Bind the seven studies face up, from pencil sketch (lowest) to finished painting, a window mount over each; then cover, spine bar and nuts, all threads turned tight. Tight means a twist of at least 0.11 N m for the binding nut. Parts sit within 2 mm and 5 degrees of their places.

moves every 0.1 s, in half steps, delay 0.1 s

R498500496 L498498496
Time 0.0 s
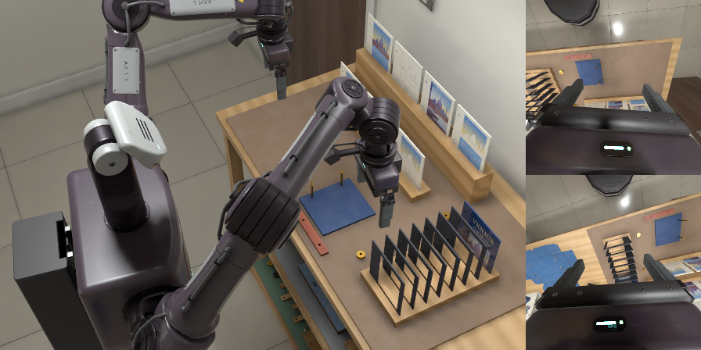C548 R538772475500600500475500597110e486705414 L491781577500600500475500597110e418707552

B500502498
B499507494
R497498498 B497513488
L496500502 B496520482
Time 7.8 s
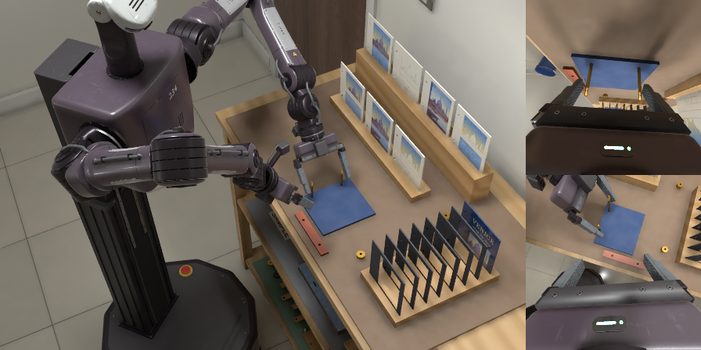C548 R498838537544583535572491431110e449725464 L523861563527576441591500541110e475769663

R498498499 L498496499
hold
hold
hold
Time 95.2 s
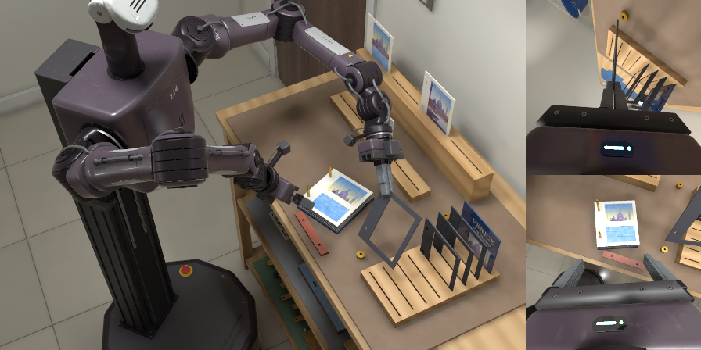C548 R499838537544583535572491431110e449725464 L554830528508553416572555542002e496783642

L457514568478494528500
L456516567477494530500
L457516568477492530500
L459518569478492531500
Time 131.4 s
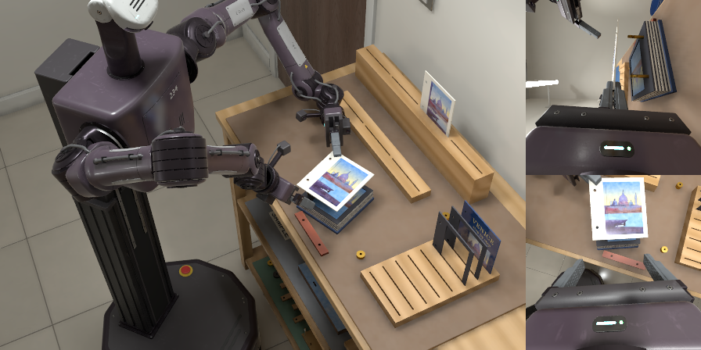C548 R499838537544583535572491431110e449725464 L529847575503505400504600506002e479777659

L497516498
L497508498
L497502500
hold
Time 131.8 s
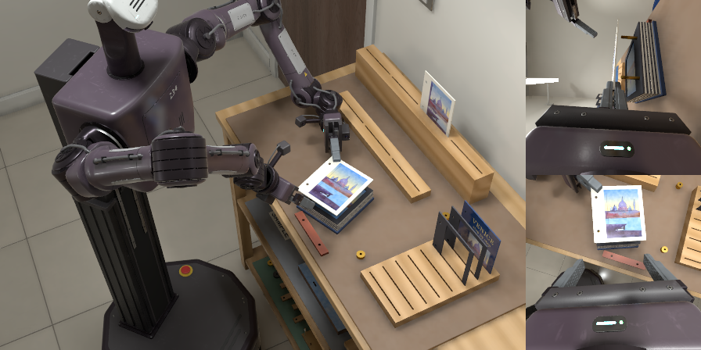C548 R499838537544583535572491431110e449725464 L529851575504503400502600504002e481782657

L498498499
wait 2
L498500499
L500502500
L497504500
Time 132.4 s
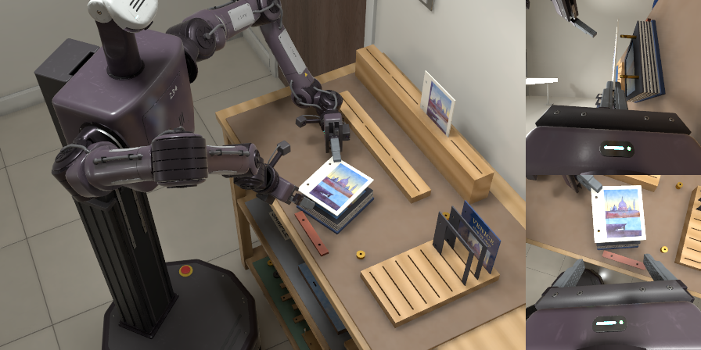C548 R499838537544583535572491431110e449725464 L529852575504504400502600504002e481782657

L497508500
L498512499503498502500
L498516499505498506500
L497518498506500505500
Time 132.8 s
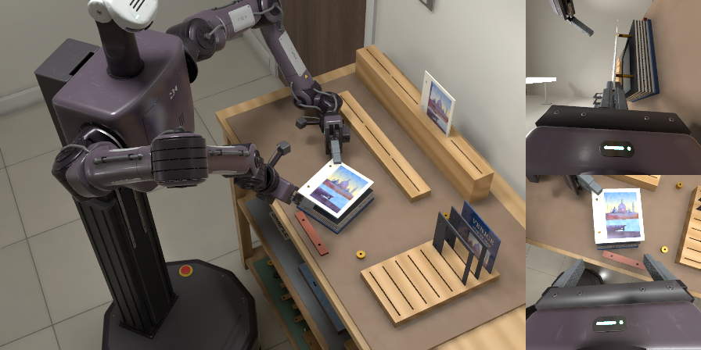C548 R499838537544583535572491431110e449725464 L529854575504505400500600505002e481784656

L497518498
L498510499504500498500
hold
hold
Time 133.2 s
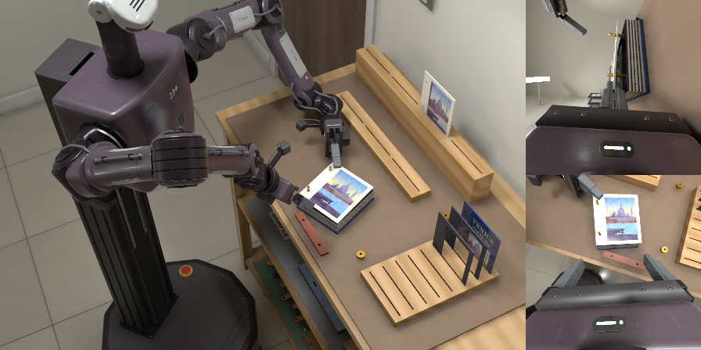C548 R499838537544583535572491431110e449725464 L529858575504508400499600508002e481784656

L496498499500500500500
L496498499500500500510
hold
hold
hold
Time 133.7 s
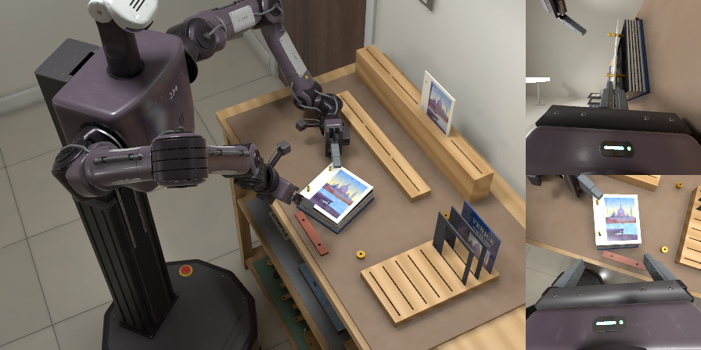C548 R499838537544583535572491431110e449725464 L529858575504509400499600509010e481784656

hold
L499498502
L498498509
L496498528507500501500
L496496548514500501500
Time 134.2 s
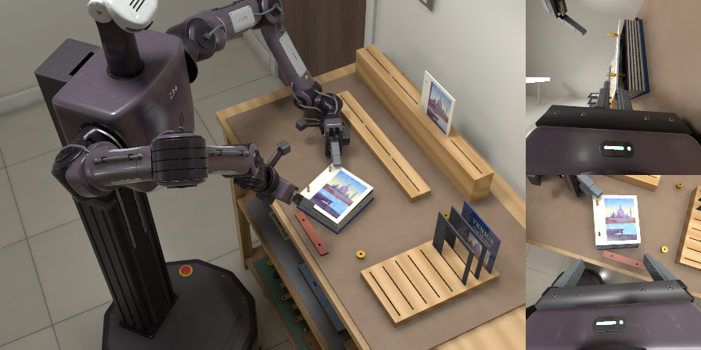C548 R499838537544583535572491431110e449725464 L529858576504509400499600509012e481784656

L495490559520500500500
L496486558521502499500
L508474522521504489500
L522466479520508475500
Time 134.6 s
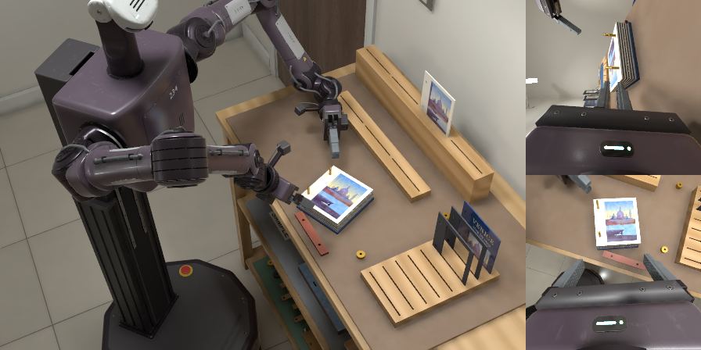C548 R499838537544583535572491431110e449725464 L529856588504522403499598522012e477773661

L531462451519512469500
L538462441518512471500
L542462436519512472500
L543464432519512472500
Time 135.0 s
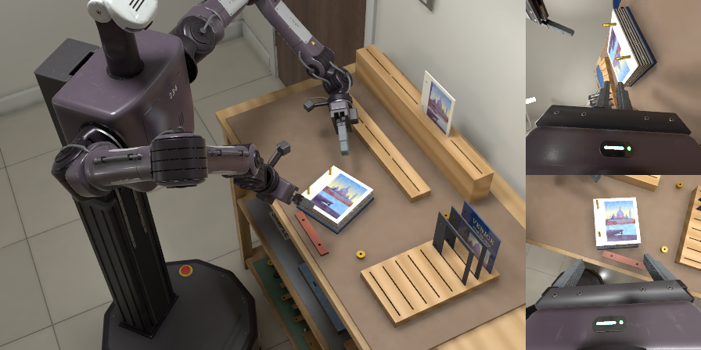C548 R499838537544583535572491431110e449725464 L536849580503535406521592534012e476767663

L543464432518512471500
L544466433519510469500
L547466430519510469500
L547466430518512471500
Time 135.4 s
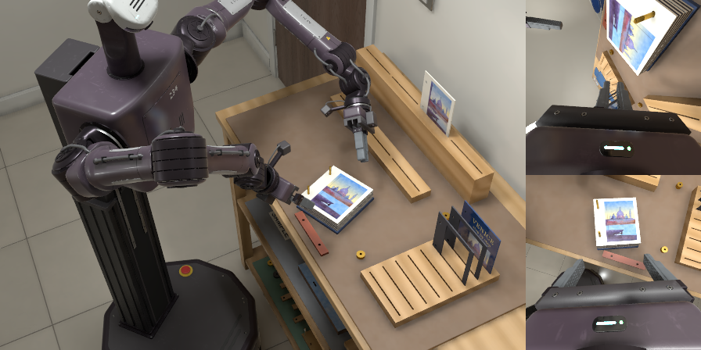C548 R499838537544583535572491431110e449725464 L546841565504547412544579544012e481769659

L547466430518512471500
L547468430518510471500e555504452
L548470428518510471500e552498446
L548472428519510469500e558498439
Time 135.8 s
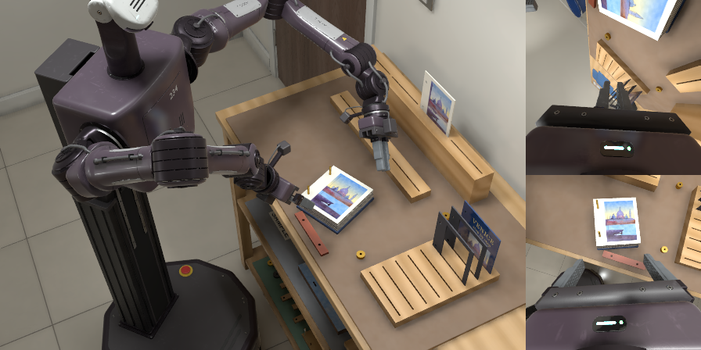C548 R499838537544583535572491431110e449725464 L557834549508557418564560548012e491772651

L548474428518510471500
L548474428516510469500
L548478428518510471500
L548480431518510471500
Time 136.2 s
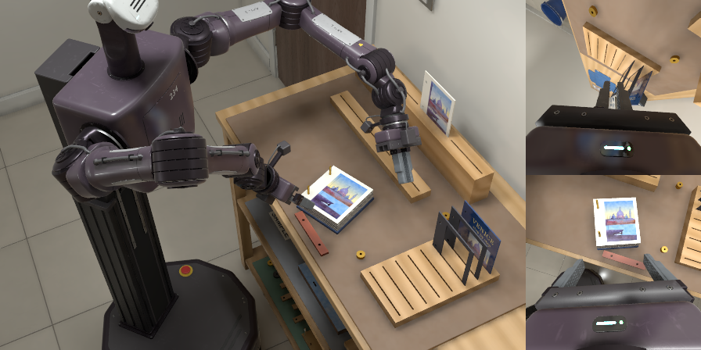C548 R499838537544583535572491431110e449725464 L569829533516565425579537549012e503771637

L547482433517510468500
L545486439518510471500
L538492454515510474500e526484431
L529498472513508477500e514486453
